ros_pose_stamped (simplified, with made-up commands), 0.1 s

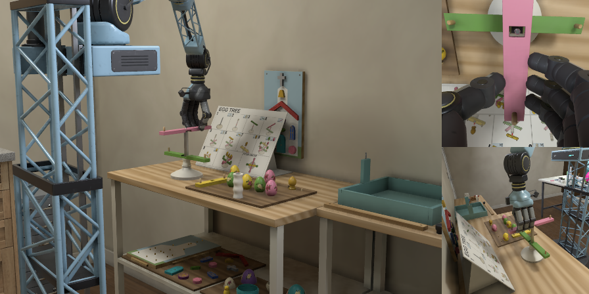R 702 489 214, -1 2 -100, -11 99 2, 25, tips 0 -25 175, 30 23 178, 0 23 178, -30 24 178. Camera -668 -1558 527, 58 80 -16, 81 -59 -1
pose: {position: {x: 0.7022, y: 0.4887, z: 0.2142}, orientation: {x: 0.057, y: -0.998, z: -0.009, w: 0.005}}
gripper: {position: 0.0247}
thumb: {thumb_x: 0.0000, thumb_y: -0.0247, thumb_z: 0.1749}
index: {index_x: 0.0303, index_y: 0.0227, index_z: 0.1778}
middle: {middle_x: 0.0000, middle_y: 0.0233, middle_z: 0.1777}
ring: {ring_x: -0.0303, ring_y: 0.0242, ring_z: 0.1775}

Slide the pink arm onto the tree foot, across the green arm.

pose: {position: {x: 0.7018, y: 0.4882, z: 0.2079}, orientation: {x: 0.057, y: -0.998, z: -0.010, w: 0.005}}
gripper: {position: 0.0098}
thumb: {thumb_x: 0.0000, thumb_y: -0.0116, thumb_z: 0.1699}
index: {index_x: 0.0303, index_y: 0.0148, index_z: 0.1755}
middle: {middle_x: 0.0000, middle_y: 0.0137, middle_z: 0.1748}
ring: {ring_x: -0.0303, ring_y: 0.0165, ring_z: 0.1751}
